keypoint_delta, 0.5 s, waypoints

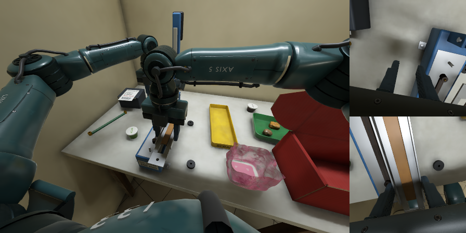R -25 280 244, 0 100 0, 96 0 -26, 49. L -100 283 481, -1 100 0, 96 1 -27, 32. Base. Head 14 40. Camera 405, 0 65 76, 100 0 0

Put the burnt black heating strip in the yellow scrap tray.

R578462417524500526474501477 L543502327500500499501500500 B500500500 E500499
